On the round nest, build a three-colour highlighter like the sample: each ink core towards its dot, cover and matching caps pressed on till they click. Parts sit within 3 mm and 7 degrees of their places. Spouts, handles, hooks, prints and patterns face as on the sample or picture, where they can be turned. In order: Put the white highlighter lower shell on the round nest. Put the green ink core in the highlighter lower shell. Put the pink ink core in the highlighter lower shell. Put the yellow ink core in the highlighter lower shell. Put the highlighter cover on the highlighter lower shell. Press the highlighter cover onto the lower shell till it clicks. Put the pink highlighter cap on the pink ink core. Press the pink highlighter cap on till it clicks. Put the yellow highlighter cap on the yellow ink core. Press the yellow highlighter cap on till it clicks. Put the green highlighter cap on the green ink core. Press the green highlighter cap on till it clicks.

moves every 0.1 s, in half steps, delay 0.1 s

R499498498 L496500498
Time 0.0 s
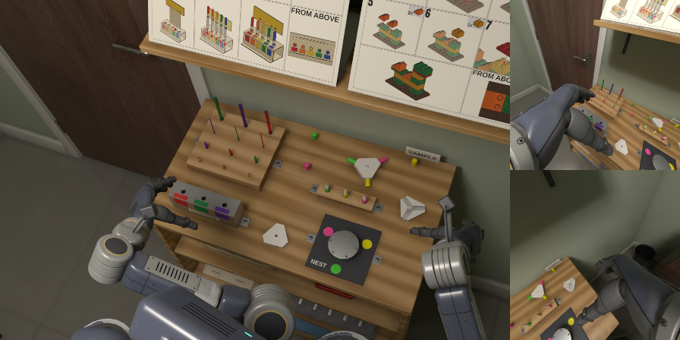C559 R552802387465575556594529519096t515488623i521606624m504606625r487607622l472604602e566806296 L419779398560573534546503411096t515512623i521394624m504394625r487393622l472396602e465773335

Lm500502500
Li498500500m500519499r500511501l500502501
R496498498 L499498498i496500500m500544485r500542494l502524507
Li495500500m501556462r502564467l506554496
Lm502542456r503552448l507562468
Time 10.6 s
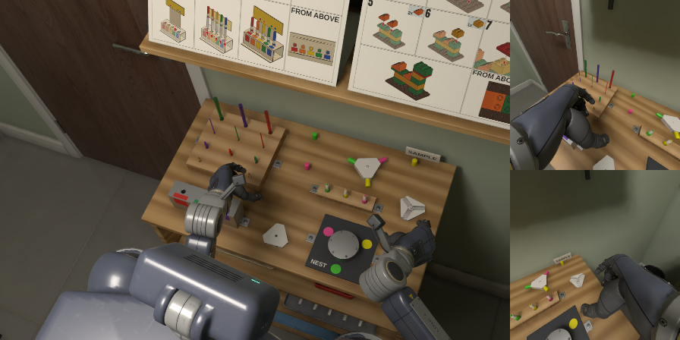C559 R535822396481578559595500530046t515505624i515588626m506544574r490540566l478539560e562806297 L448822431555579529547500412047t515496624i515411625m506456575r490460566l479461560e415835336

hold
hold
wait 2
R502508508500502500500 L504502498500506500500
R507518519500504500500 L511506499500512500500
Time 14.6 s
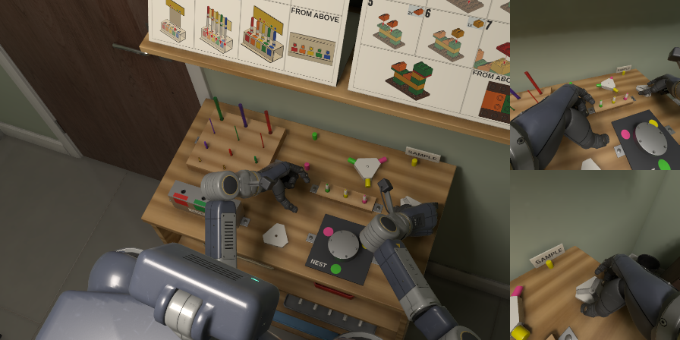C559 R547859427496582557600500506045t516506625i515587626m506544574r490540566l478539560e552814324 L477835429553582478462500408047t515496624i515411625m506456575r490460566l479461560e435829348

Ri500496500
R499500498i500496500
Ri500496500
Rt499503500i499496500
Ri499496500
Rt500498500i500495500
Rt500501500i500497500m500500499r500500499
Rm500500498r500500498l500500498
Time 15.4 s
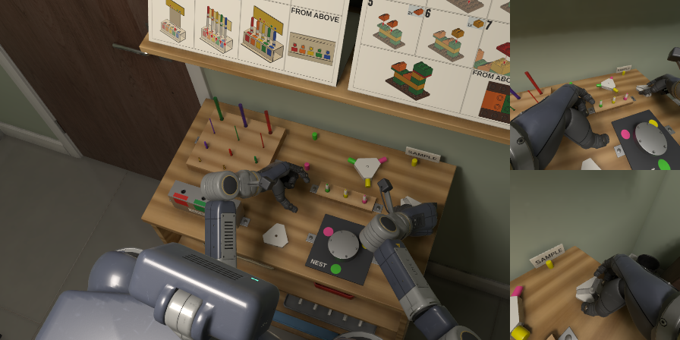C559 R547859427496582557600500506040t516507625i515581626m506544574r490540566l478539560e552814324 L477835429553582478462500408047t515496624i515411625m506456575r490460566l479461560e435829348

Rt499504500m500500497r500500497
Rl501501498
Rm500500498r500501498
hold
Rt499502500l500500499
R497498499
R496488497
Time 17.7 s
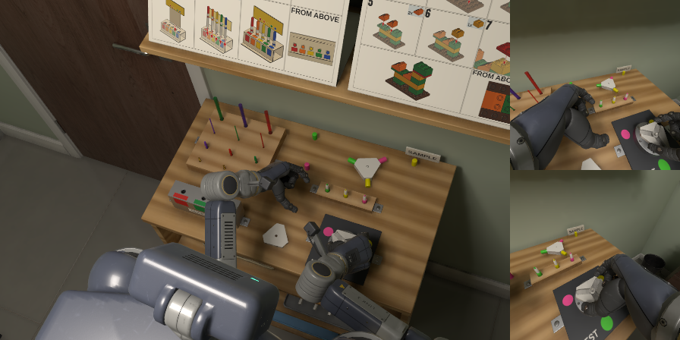C559 R504849402484582555596500527039t515508625i515581626m506544571r490541562l479540556e546820320 L477835429553582478462500408047t515496624i515411625m506456575r490460566l479461560e435829348

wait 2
R498504501498502501500
R498510501
R498512501497502499500
R498510501
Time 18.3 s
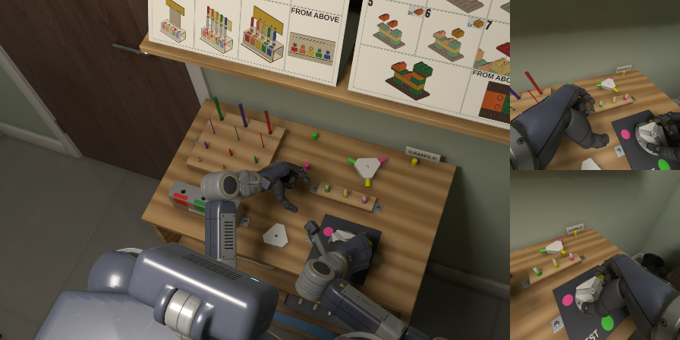C559 R504850403484582555596501527039t515508625i515581626m506544571r490541562l479540556e545820320 L477835429553582478462500408047t515496624i515411625m506456575r490460566l479461560e435829348

R497506499
R499506498
Ri501497500
R499500498i500498500
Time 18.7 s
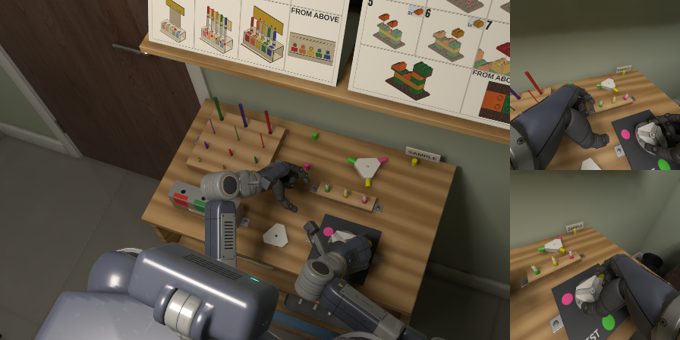C559 R504852403485583554597501526039t516508625i515580626m506544571r490541562l479540556e545820320 L477835429553582478462500408047t515496624i515411625m506456575r490460566l479461560e435829348

Rt499501500i500499500
Rt500499500i500501500
Rt500498500i500503500
Rt500496500i500504500
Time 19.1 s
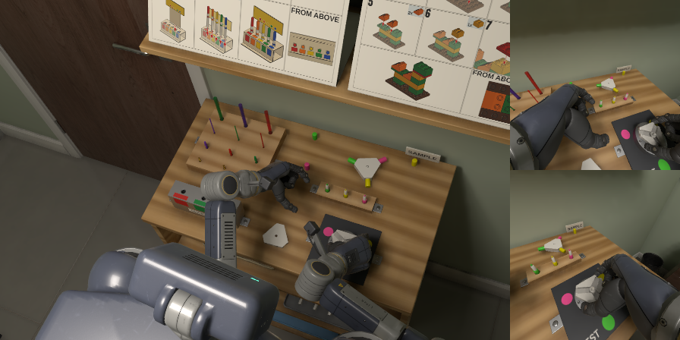C559 R504852403485583554597501526040t516507625i515581626m506544571r490541562l479540556e545821320 L477835429553582478462500408047t515496624i515411625m506456575r490460566l479461560e435829348

hold
Rt499497500
Rt499500500i500504500m500500502r500500502l500500501
Rt499502500l500500502
Rm500500503
Rr500500502
Rl500500501
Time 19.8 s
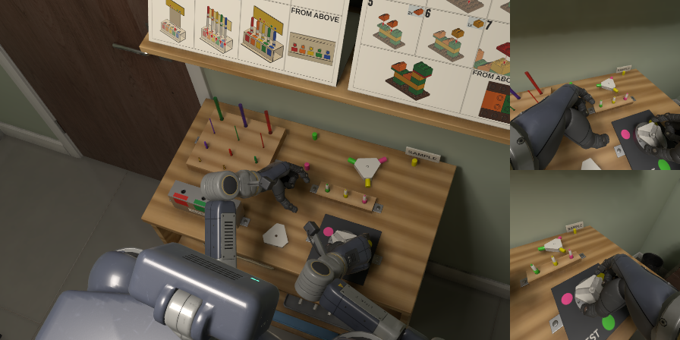C559 R504852403485583554597500526045t515505625i515588626m506544573r490541564l479540558e545821320 L477835429553582478462500408047t515496624i515411625m506456575r490460566l479461560e435829348

hold
R499496498l500499501 Lt500494500i500505500
R500486496 L500502500t500486500i500513500
R503474492500498500500 L503504505i500513500
R511464490500490500500 L505506511499500498500t500488500i500513500
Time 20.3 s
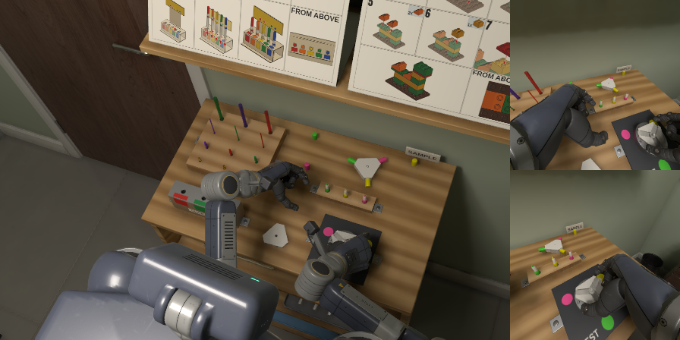C559 R504850403485583554597500526045t515506625i515588626m506544574r490541566l478539559e545820320 L477836429553582478462500408034t515487624i515419625m506456575r490460566l479461560e435829348

R520458490500480500500e548468483 L505508515497500495500t500491500i500512500
R530462494501470502500e567452468 L507512523496498493500t500492500
R540468496501464502500e572440452 L509514531498498492500t500493500i500505500
R547476500500464500500e570432443 L509516538498500492500t500498500i500503500
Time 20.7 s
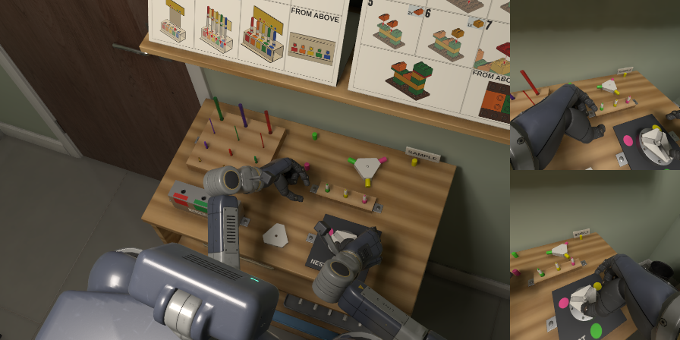C559 R509842401475583551591501542045t515506625i515588626m506544574r490541566l478539560e554814316 L479838434557579477462500407017t515476624i515432625m506456574r490460566l479461560e437828351

R550482502502464499500e563426443 L509518540496500493500t500497500
R551490504502464499500e555420444 L509518538496500491500t501493498i502509498m500500499r500500499l500500499
R552492506500464500500 L511518532497500490500t500498500i500501500m500500499r500499500l499500500
R551492509501462502500 L511518523499498494500t501493498i501508498r500499499l500500499
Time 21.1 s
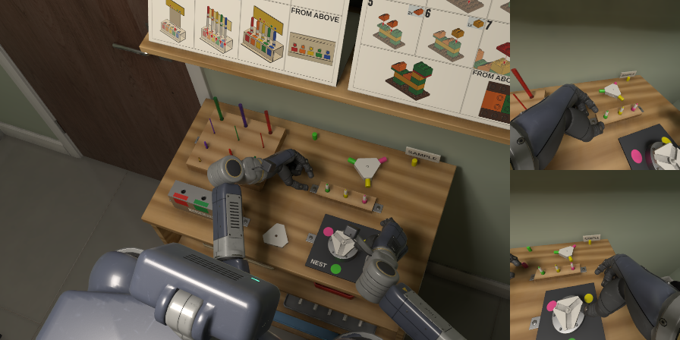C559 R520839402463583542576500565045t515506625i515588626m506544574r490541566l478539560e568798304 L482842442561575474462499408008t515470623i516438624m506456574r490460566l479461559e441825357

R551492509501462502500 L513518514497498495500t500502501i499496501m500500501r500500501l500500501
R550492507501464502500 L512514507m500500501l501500500
R550490507501464502500 L511510504500500496500t499504501
R544486508503468501500 L507508501
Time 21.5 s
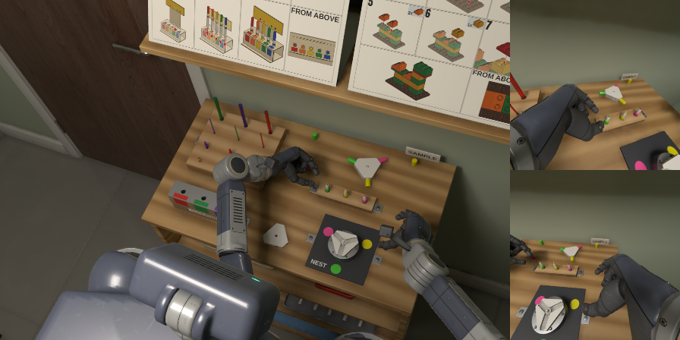C559 R531838403452582530555501584045t515506625i515588626m506544574r490541566l478539560e576776299 L485845445564572473462499407010t515471624i515436625m506456575r490460567l479461560e442824360

R535482508503474501500 L504506498499500498500
R522486505502482499500 L499502498
R512490503500490500500
R504494498
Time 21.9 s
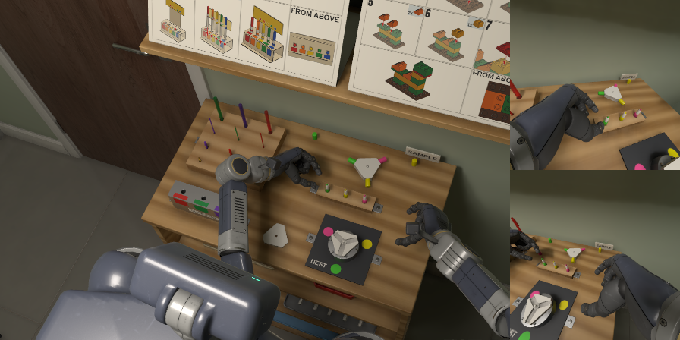C559 R538835404447582523539500592045t515506625i515588626m506544574r490541566l478539560e577748309 L486846446565571473462500407012t515472624i515435625m506456575r490460567l479461559e442824360

R499496498500498500500 L499498498
hold
hold
hold
hold
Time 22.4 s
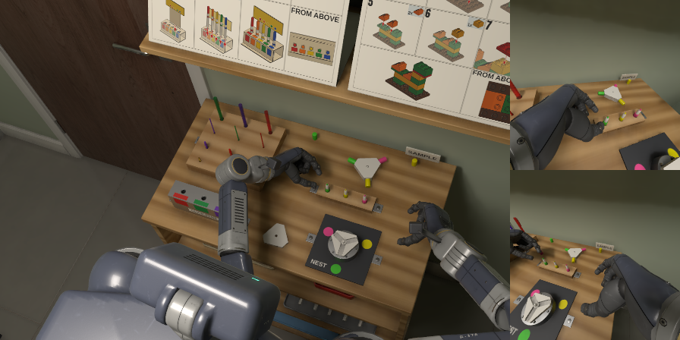C559 R539835404447582521538500592045t515506625i515588626m506544574r490541566l478539560e576744312 L486846446565571473462500407012t515472624i515435625m506456575r490460567l479461559e442824360

hold
R495500498
hold
hold
hold
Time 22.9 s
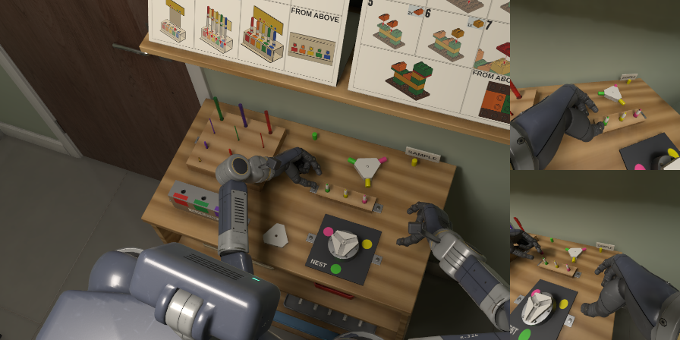C559 R538835404447582521538500592045t515506625i515588626m506544574r490541566l478539560e576744312 L486846446565571473462500407012t515472624i515435625m506456575r490460567l479461559e442824360

R483502497
R464508495
R435512494500502500500
R412512492e508628463
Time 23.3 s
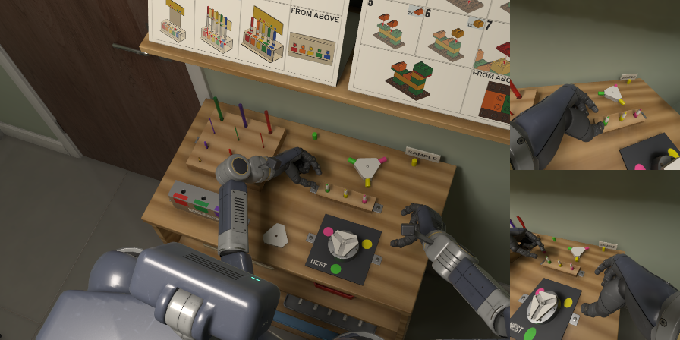C559 R533837404447582521538501592045t515506625i515588626m506544574r490541566l478539560e577749310 L486846446565571473462500407012t515472624i515435625m506456575r490460567l479461559e442824360

R399512489502504499500e494636478
R397514490502504499500
R411524495
R428538495500502500500
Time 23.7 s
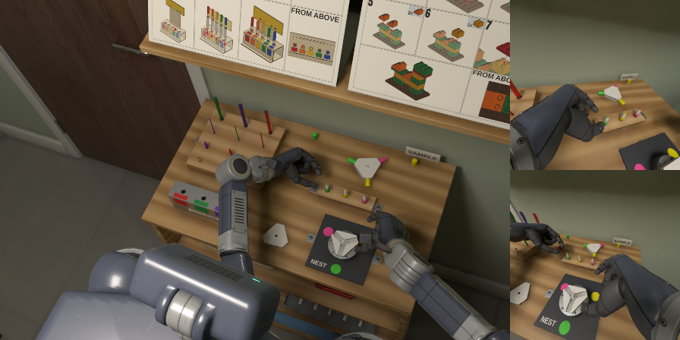C559 R512840402447582523540500592045t515506625i515588626m506544574r490541566l478539560e576778305 L486846446565571473462500407012t515472624i515435625m506456575r490460567l479461559e442824360

R455536495
R478528495
R492522497
R496520497
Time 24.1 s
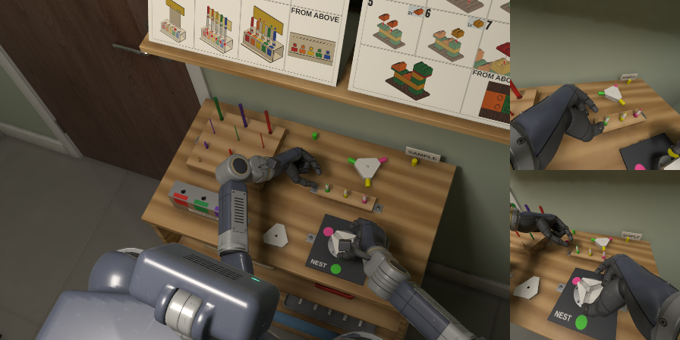C559 R504847401447582524541500591045t515506625i515588626m506544574r490541566l478539560e571793305 L486846446565571473462500407012t515472624i515435625m506456575r490460567l479461559e443824360

R498518496
R498516496
R498508496
hold
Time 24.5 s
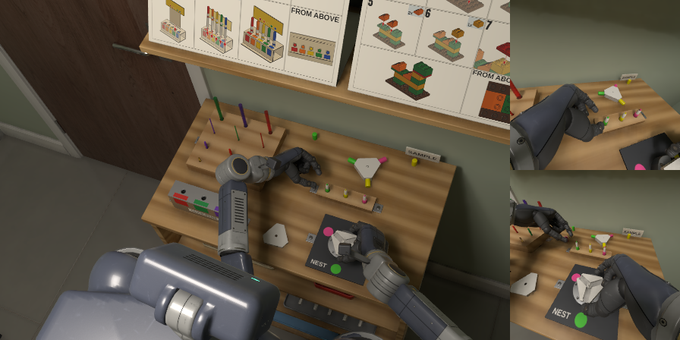C559 R504851401447582524541500591045t515506625i515588626m506544574r490541566l478539560e569796304 L486846446565571473462500407012t515472624i515435625m506456575r490460567l479461559e442824360

hold
R497500499
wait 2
R498498496
R497498495
hold
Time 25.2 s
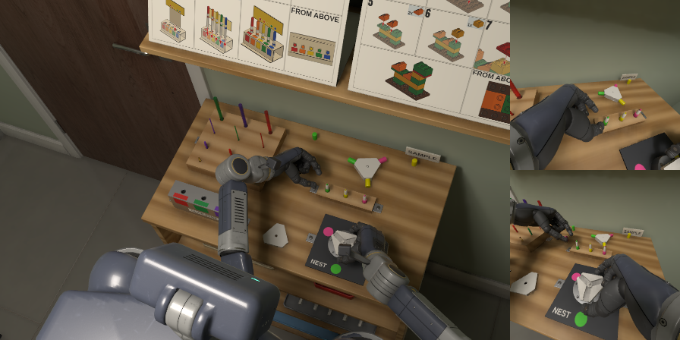C559 R504851401447582524541500591045t515506625i515588626m506544574r490541566l478539560e569796304 L486846446565571473462500407012t515472624i515435625m506456575r490460567l479461559e442824360

R496500495
hold
R498500496
R498498496
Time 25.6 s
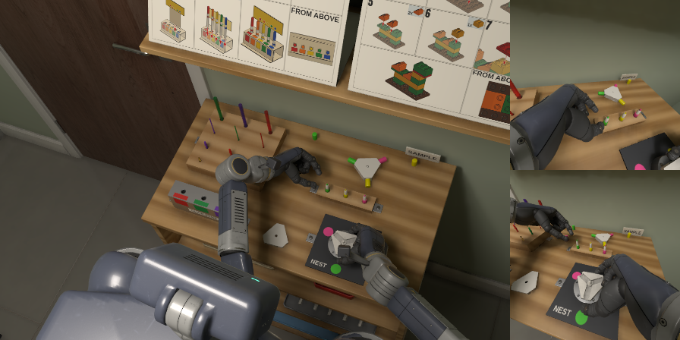C559 R504851400447582524541500591045t515506625i515588626m506544574r490541566l478539560e569797303 L486846446565571473462500407012t515472624i515435625m506456575r490460567l479461559e442824360

R497498495
hold
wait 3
R498498501
R499496503e504494507
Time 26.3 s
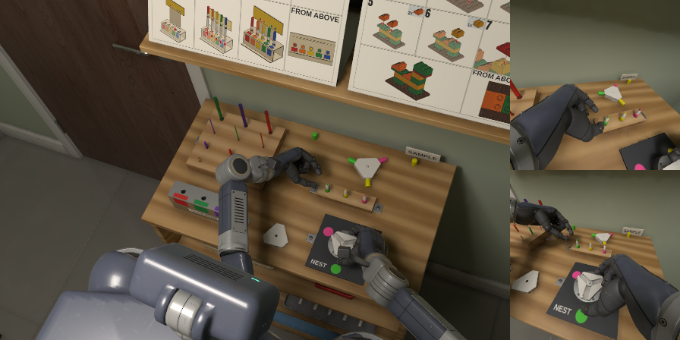C559 R504851399447582524541500591045t515506625i515588626m506544574r490541566l478539560e569797303 L486846446565571473462500407012t515472624i515435625m506456575r490460567l479461559e443824360

Re504492507
R500498500
hold
hold
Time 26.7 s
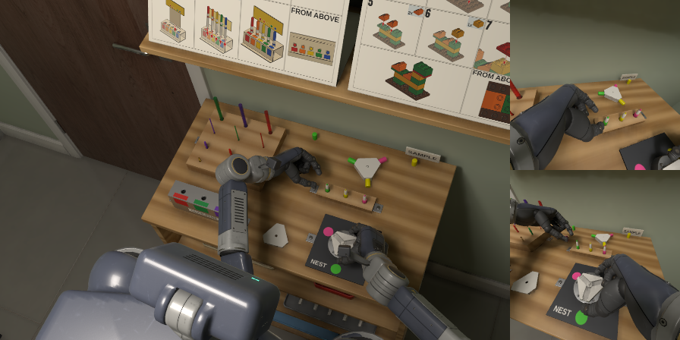C559 R504851400447582524541500591045t515506625i515588626m506544574r490541566l478539560e569796303 L486846446565571473462500407012t515472624i515435625m506456575r490460567l479461559e442824360

hold
hold
hold
R499498498
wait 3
L506506495
L517512489
L522516487
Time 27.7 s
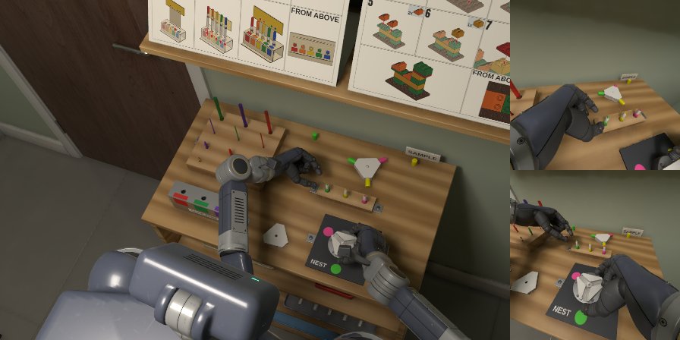C559 R504851400447582524541500591045t515506625i515588626m506544574r490541566l478539560e569796303 L487847445565571473462500407012t515472624i515435625m506456575r490460567l479461559e442824359

L522516489
L518514491
L512510492
Le506498499
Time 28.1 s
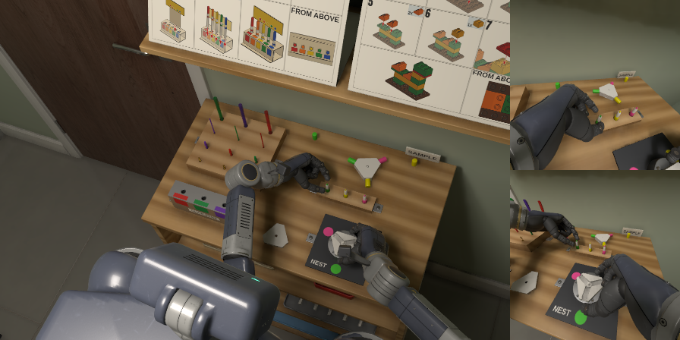C559 R504851400447582524541500591045t515506625i515588626m506544574r490541566l478539560e569796303 L492850443565571473462500407012t515472624i515435625m506456575r490460567l479461559e442825357

L499500498
hold
L497498499502502499500t500496500i500504500
hold
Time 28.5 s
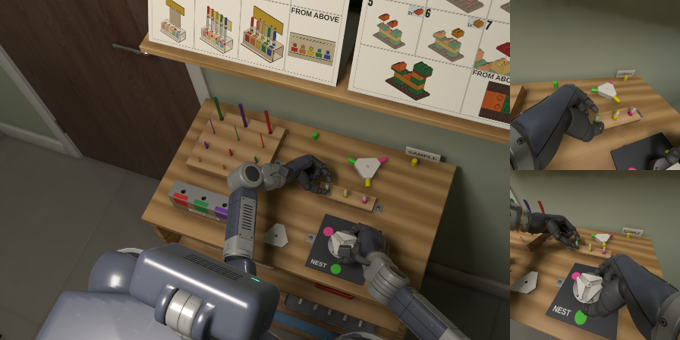C559 R504851400447582524541500591045t515506625i515588626m506544574r490541566l478539560e569796303 L493851443565571473462500407012t515472624i515435625m506456575r490460567l479461559e443825356

Lt500496500i500505500
Lt500497500i501505500
Lt500497500i501505500
Lt500497500i501505500
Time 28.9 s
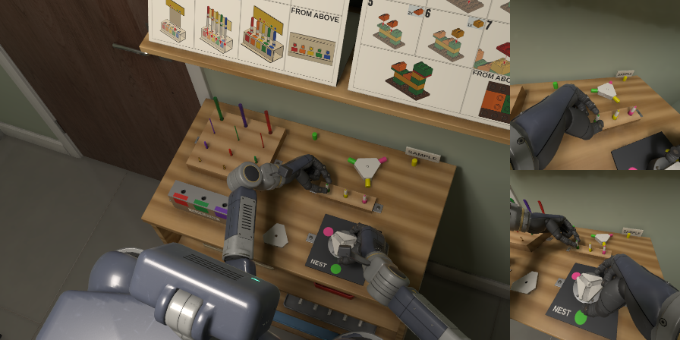C559 R504851400447582524541500591045t515506625i515588626m506544574r490541566l478539560e569796303 L493851443565571473461500408005t515468624i516440625m506456575r490460567l479461559e443825356

Lt500497500i500505500
Lt500497500i500505500
Lt499500500i500502500
Lt500496499i501505498m500500499r500500499
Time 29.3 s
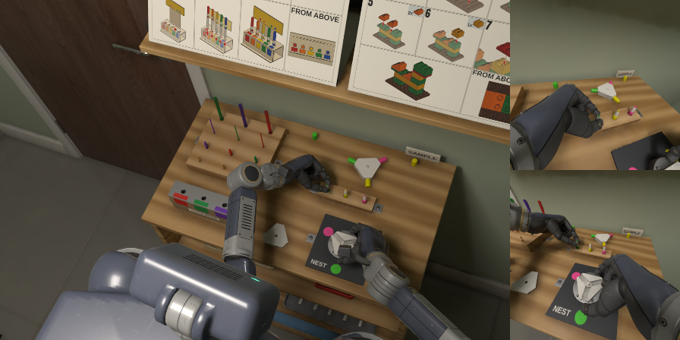C559 R504851400447582524541500591045t515506625i515588626m506544574r490541566l478539560e569796303 L493851443565571473461500408000t515465624i516445626m506456575r490460567l479461559e443825356

L499500498t501492497i502509496m500500497r500500497l500500498
Lt501488496i502511495
Lm500500497r500500497l501500497
Lm500500497r500500497
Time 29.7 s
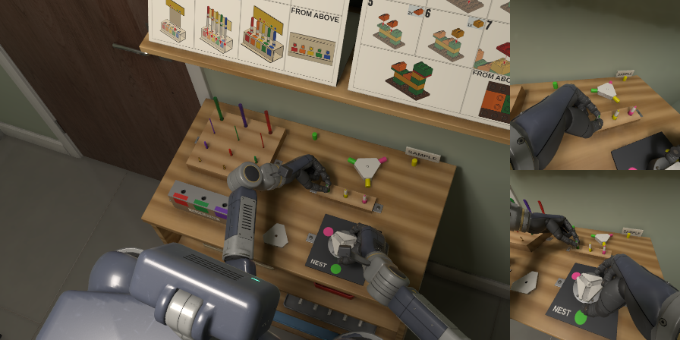C559 R504851400447582524541500591045t515506625i515588626m506544574r490541566l478539560e569796303 L493851443565571473461500408000t515465624i517446625m506456572r490460564l479461558e443825356

Lm500500497r500500497l501499497
Li502510497m500500497r500500497
hold
R500498500 L497496499t502489497m500500497r500500497l500500498
